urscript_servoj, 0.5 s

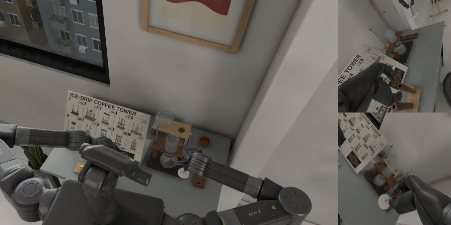R joints 93 66 -100 141 50 -69 70, 358 -191 997, 0 0 -100, 97 24 0, 1, tips 15 35 124, 16 57 125, 7 45 63, -10 42 56, -22 42 51. L joints 82 62 -105 129 50 -43 36, 361 150 912, 1 0 -100, -69 72 0, 36, tips 15 -21 124, 24 -72 125, 6 -72 125, -10 -40 66, -21 -39 60. Torso joints 340. Base. Camera -253 -151 2037, 64 6 -76, 20 -98 9
servoj([1.6248, 1.1567, -1.7405, 2.4639, 0.8775, -1.2019, 1.2133]) # right
rq_move(252) # right
set_thumb([0.015, 0.035, 0.124]) # right
set_index([0.016, 0.057, 0.125]) # right
set_middle([0.007, 0.045, 0.063]) # right
set_ring([-0.010, 0.042, 0.056]) # right
set_little([-0.022, 0.042, 0.051]) # right
servoj([1.4370, 1.0793, -1.8387, 2.2575, 0.8753, -0.7480, 0.6304]) # left
rq_move(159) # left
set_thumb([0.015, -0.021, 0.124]) # left
set_index([0.024, -0.072, 0.125]) # left
set_middle([0.006, -0.072, 0.125]) # left
set_ring([-0.010, -0.040, 0.066]) # left
set_little([-0.021, -0.039, 0.060]) # left
set_torso([0.340])
set_base([0.000, 0.000, 0.0000])

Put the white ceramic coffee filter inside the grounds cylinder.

servoj([1.7156, 0.8068, -1.6490, 2.1164, 1.0729, -1.2508, 1.1711]) # right
rq_move(255) # right
set_thumb([0.016, 0.045, 0.121]) # right
set_index([0.018, 0.046, 0.121]) # right
set_ring([-0.010, 0.044, 0.055]) # right
set_little([-0.021, 0.042, 0.051]) # right
servoj([1.4509, 1.0751, -1.8619, 2.2543, 0.8666, -0.7371, 0.6414]) # left
set_thumb([0.015, -0.021, 0.125]) # left
set_middle([0.006, -0.071, 0.125]) # left
set_little([-0.021, -0.040, 0.060]) # left
set_torso([0.342])
set_base([0.000, 0.000, 0.0002])
